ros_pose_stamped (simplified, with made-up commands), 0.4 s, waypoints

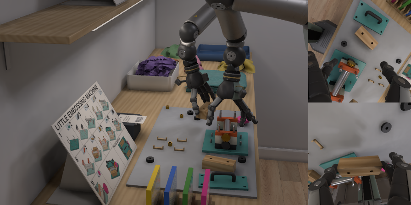R 491 -120 114, -31 8 -95, -29 -96 1, 101, tips 0 -61 145, 23 78 145, 0 58 147, -23 78 145. L 385 123 153, 7 21 -97, 89 43 15, 107, tips 0 62 145, 23 -103 129, 0 -62 147, -23 -103 129. Base. Camera 337 1568 765, 19 -92 -35, -98 -21 -1
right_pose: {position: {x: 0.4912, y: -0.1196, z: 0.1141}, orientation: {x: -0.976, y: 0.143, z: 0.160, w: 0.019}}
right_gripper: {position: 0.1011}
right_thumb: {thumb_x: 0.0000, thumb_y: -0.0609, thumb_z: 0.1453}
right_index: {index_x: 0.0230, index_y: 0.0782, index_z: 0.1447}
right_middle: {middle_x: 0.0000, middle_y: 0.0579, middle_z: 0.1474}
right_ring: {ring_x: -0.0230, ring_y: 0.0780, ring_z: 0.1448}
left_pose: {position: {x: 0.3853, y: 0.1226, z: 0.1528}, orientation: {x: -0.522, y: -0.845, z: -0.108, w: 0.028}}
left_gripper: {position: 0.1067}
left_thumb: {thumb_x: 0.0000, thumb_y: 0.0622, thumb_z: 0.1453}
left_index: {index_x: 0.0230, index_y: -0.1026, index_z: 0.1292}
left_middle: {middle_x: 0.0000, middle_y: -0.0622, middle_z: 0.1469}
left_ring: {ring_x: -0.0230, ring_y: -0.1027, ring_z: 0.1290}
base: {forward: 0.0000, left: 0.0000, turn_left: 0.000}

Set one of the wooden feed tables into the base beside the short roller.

right_pose: {position: {x: 0.4821, y: -0.0381, z: 0.1142}, orientation: {x: -0.985, y: 0.015, z: 0.171, w: 0.000}}
right_gripper: {position: 0.0863}
right_thumb: {thumb_x: 0.0000, thumb_y: -0.0272, thumb_z: 0.1443}
right_index: {index_x: 0.0230, index_y: 0.0778, index_z: 0.1449}
right_middle: {middle_x: 0.0000, middle_y: 0.0079, middle_z: 0.1404}
right_ring: {ring_x: -0.0230, ring_y: 0.0780, ring_z: 0.1447}
left_pose: {position: {x: 0.3939, y: 0.1759, z: 0.1203}, orientation: {x: -0.687, y: -0.710, z: -0.133, w: 0.072}}
left_gripper: {position: 0.1178}
left_thumb: {thumb_x: 0.0000, thumb_y: 0.0692, thumb_z: 0.1453}
left_index: {index_x: 0.0230, index_y: -0.1020, index_z: 0.1290}
left_middle: {middle_x: 0.0000, middle_y: -0.0668, middle_z: 0.1468}
left_ring: {ring_x: -0.0230, ring_y: -0.1037, ring_z: 0.1288}
base: {forward: 0.0001, left: 0.0001, turn_left: 0.000}
